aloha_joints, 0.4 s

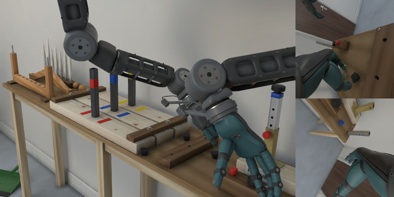R joints 0 44 -121 121 13 -104 154, -235 -246 197, -76 -11 -64, 45 -79 -41, 96, tips 15 -12 123, 21 106 124, 4 106 125, -13 107 122. L joints 13 6 -69 70 64 -52 -124, 228 -153 66, 24 -43 -87, 88 48 0, 24, tips 15 -19 124, 15 -74 125, 6 -43 74, -10 -40 66. Torso joints 611. Base. Camera -816 -216 565, 91 25 -33, 27 -96 1
[0.232, 0.098, -1.199, 1.221, 1.119, -0.904, -2.161, 0.25, 0.015, -0.019, 0.124, 0.015, -0.074, 0.125, 0.006, -0.043, 0.074, -0.010, -0.040, 0.066, -0.004, 0.767, -2.110, 2.108, 0.234, -1.814, 2.689, 1.00, 0.015, -0.012, 0.123, 0.021, 0.106, 0.124, 0.004, 0.106, 0.125, -0.013, 0.107, 0.122, 0.611, 0.000, 0.000, 0.000]

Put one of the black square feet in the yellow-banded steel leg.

[0.241, 0.046, -1.196, 1.112, 1.150, -0.885, -2.235, 0.24, 0.015, -0.020, 0.124, 0.015, -0.074, 0.125, 0.006, -0.043, 0.074, -0.010, -0.040, 0.066, -0.004, 0.766, -2.109, 2.108, 0.234, -1.814, 2.689, 1.00, 0.015, -0.012, 0.123, 0.021, 0.106, 0.124, 0.004, 0.106, 0.125, -0.013, 0.107, 0.122, 0.611, 0.000, 0.000, 0.000]
